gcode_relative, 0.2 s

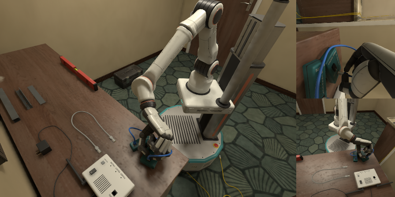R 431 555 829, 37 66 -65, -85 52 4, 0, tips 24 51 155, 26 80 157, 10 62 95, -14 59 85, -30 57 78. Camera 480 824 1402, -7 -73 -68, -100 3 7

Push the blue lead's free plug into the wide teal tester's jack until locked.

G91 G1 X-1.5 Y-2.0 Z-0.3 A4.1 B-1.8 C0.2 S0.5
